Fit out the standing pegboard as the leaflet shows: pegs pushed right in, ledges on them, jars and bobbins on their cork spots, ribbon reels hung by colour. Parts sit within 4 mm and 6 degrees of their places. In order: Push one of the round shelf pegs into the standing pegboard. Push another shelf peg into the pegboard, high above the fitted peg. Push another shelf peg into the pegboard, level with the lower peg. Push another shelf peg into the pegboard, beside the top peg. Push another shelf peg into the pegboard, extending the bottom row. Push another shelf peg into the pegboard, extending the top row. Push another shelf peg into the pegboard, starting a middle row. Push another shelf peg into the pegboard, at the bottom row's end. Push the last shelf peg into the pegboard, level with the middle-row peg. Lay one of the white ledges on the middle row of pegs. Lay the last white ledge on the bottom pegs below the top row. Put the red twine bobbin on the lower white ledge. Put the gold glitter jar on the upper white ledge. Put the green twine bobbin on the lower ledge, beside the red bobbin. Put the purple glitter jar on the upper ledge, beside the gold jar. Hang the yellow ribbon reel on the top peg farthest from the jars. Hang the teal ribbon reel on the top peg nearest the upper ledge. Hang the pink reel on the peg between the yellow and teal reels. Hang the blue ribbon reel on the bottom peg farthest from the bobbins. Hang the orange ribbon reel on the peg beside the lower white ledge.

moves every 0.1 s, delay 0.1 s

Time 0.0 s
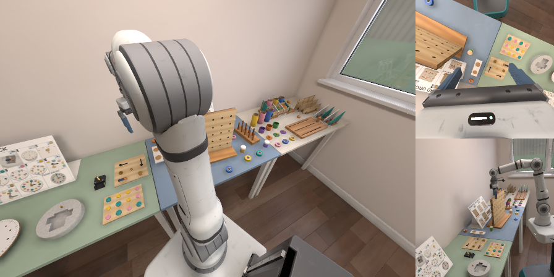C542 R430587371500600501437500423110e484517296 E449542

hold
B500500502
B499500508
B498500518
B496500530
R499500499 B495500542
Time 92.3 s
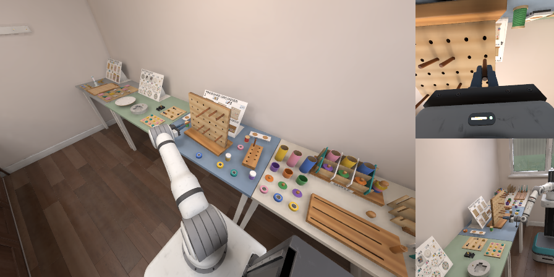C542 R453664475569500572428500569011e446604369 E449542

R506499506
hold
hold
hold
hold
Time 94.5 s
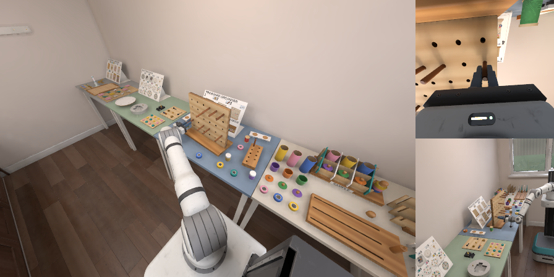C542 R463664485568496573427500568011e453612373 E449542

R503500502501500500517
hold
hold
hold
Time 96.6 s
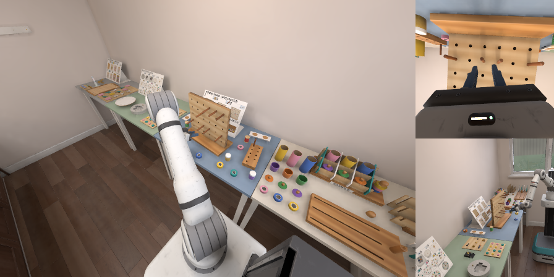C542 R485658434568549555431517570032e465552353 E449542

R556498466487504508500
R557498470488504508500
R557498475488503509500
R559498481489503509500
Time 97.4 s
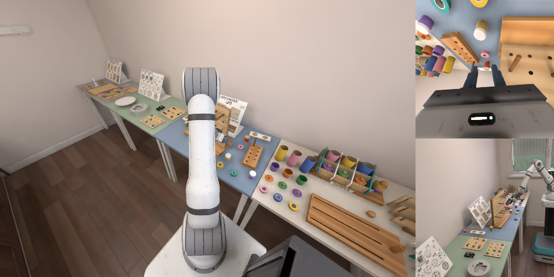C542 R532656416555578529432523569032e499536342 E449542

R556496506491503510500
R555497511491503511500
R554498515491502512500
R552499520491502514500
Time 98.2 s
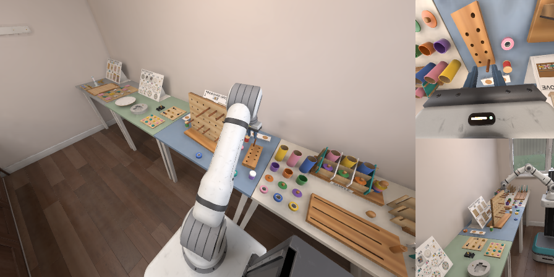C542 R578656430519598503428512569032e531560355 E449542

R523522521498499514500
R513522514499499510500
R505516506
R502509502
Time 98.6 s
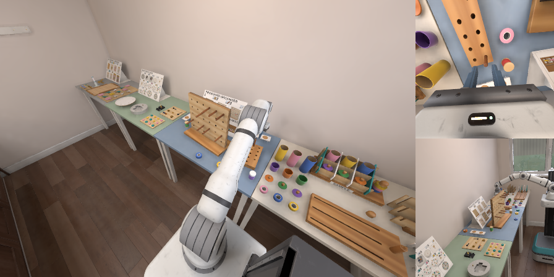C542 R586665437500600499426500567032e541579362 E449542

hold
hold
hold
hold
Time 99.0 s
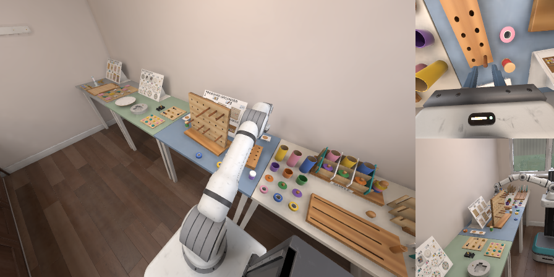C542 R587666438501600500426500567032e541579362 E449542

hold
R499503500
R499507500
R499513500500500501500
R499517500
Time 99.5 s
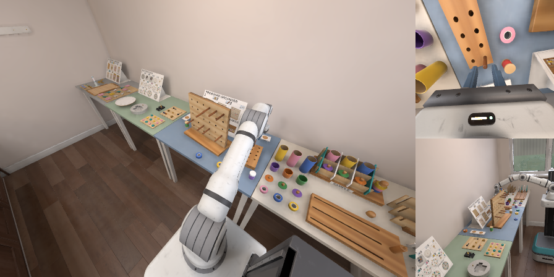C542 R586669438500600500426500567032e541581362 E449542

R499520500
R499519500
R500516500
R500513500
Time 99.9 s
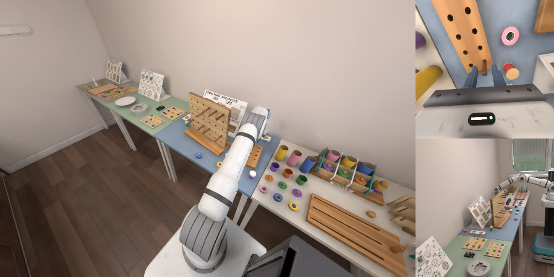C542 R586678438500600500426500567032e542585364 E449542

R500508500
R500504500
hold
hold
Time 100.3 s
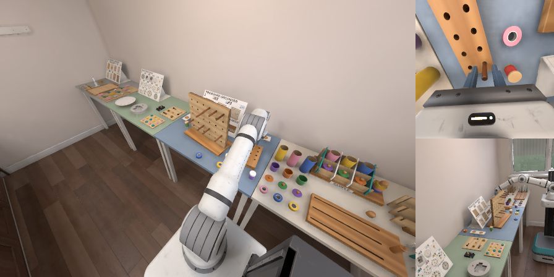C542 R586680438500600500426500567032e542586364 E449542

R500500500500500500468
hold
hold
hold
hold
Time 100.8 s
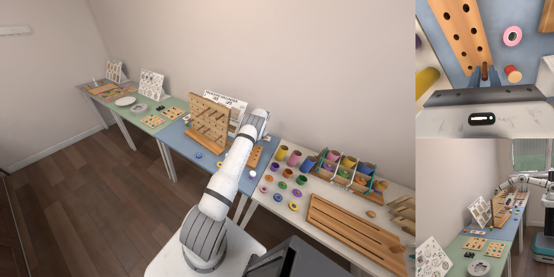C542 R586680438500600500426500567012e542586364 E449542

hold
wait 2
R500496500
R500491500
R499483500
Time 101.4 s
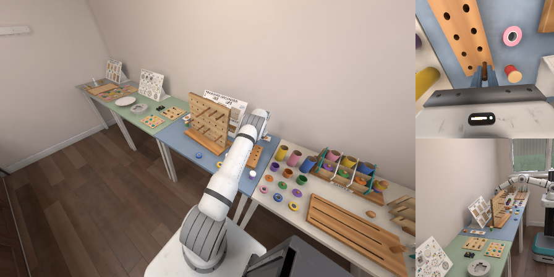C542 R586679438500600500426500567011e542585364 E449542

R498477499
R493469495501500498500
R486464490503501497500
R475458483505501495500
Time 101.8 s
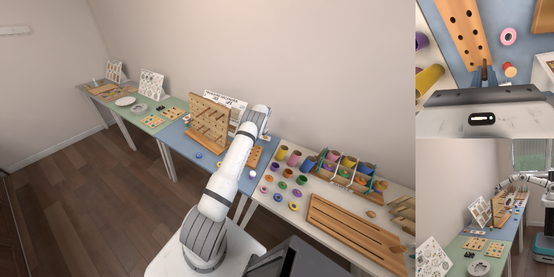C542 R584668436502600501426500568011e538572360 E449542

R467456478506501494500
R461457476506502492500
R457460476507502491500
R453465478508502491500
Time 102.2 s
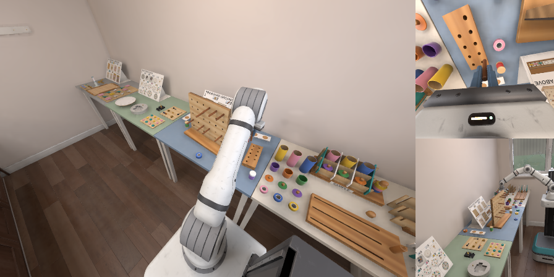C542 R567648426514598513428502570011e523545345 E449542

R449469480508502490500
R446474483509501490500
R444478486509501489500
R442483490510501489500
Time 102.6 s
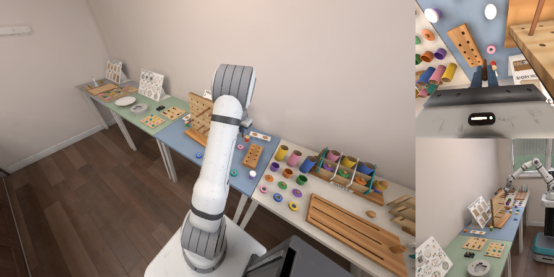C542 R544636419530592525430503572011e506529330 E449542

R440487495510501489500
R439491500510501488500
R439494504511500488500
R439497509511500489500
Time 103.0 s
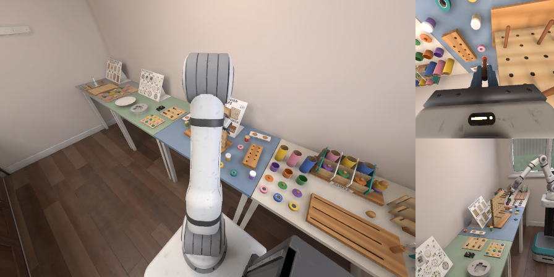C542 R520632418544582537431505573011e492525324 E449542

R440499514511500489500
R440501519512499488500
R441502523512499488500
R442503527512499488500
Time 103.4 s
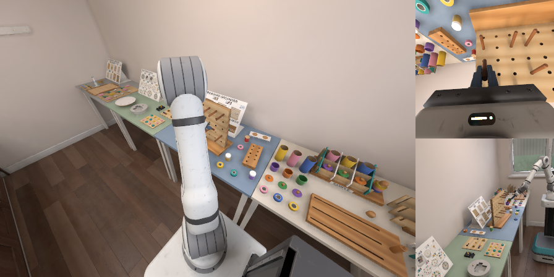C542 R490631426558563551432504573011e477531332 E449542

R444505531512499488500
R447505535513498488500
R449505539514497488500
R454504544514497488500
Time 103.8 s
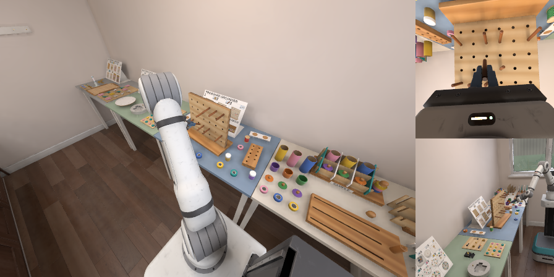C542 R470633439566544561431504573011e460546345 E449542

R459503550515497487500
R468502555516497486500
R478500556516496487500
R492498550513496489500
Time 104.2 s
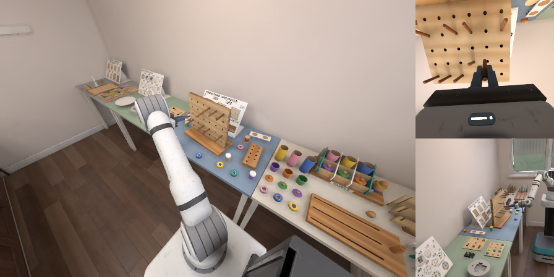C542 R453635461570516569429501571011e449571358 E449542

R504497541510497492500
R509498526506498495500
R509499514
hold
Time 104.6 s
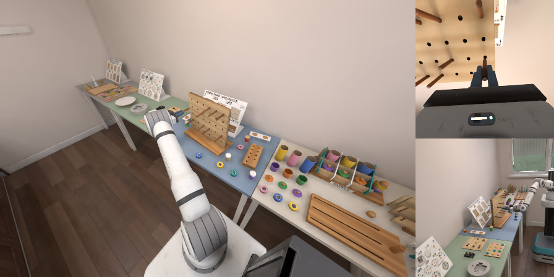C542 R454634476568500573427500568011e449582365 E449542

hold
hold
hold
hold
hold
